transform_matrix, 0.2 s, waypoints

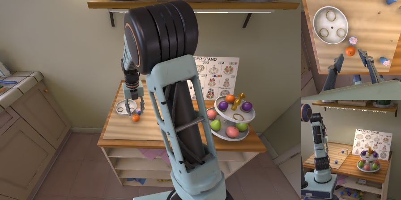R 502 129 91, 0 -1 -100, 9 -100 1, 59. Base. Camera 2 122 620, 73 -11 -67, -15 -99 0
matrix: 0.996 0.091 -0.001 0.502 0.091 -0.996 -0.006 0.129 -0.001 0.006 -1.000 0.091; gripper: 0.059
base: 0.000 0.000 0.000

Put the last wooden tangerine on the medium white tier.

matrix: 0.996 0.090 0.002 0.502 0.090 -0.996 -0.001 0.129 0.002 0.001 -1.000 0.088
